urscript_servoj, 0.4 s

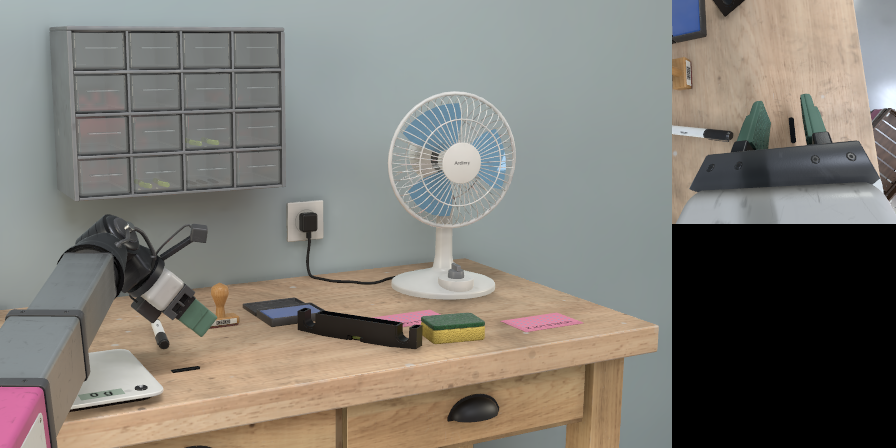R joints -18 101 148 171 -41 -78 -118, 837 170 959, 53 -50 -69, -69 -73 0, 40. Camera -470 -501 1373, 93 32 -18, 32 -95 0
servoj([-0.3149, 1.7648, 0.148, 0.171, -0.7109, -1.3610, -2.0660])
rq_move(147)

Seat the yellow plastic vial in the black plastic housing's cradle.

servoj([-0.3594, 1.7429, 0.138, 0.160, -0.7422, -1.3911, -1.9932])
